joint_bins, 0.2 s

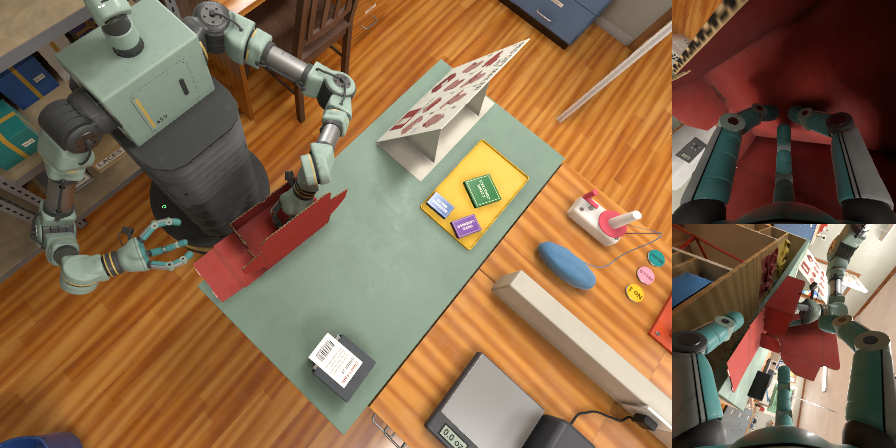R joints -4 40 24 127 -93 87 122, 366 -229 928, 36 91 -18, 27 8 96, 90, tips 0 -58 147, 44 26 147, -42 24 147. L joints 78 25 -72 94 -116 93 127, 518 -1 882, 0 -48 -88, 2 88 -48, 14, tips 0 14 145, 14 -7 147, -14 -8 146. Torso joints 267. Base. Camera 762 -199 1919, -13 28 -95, 73 68 10

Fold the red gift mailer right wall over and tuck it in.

115 122 132 131 128 125 106 137 128 133 128 126 127 128 128 128 128 128 128 128 128 128 128 128 50 128 128 128 128 128 128 128 128 128 128 128 128 128
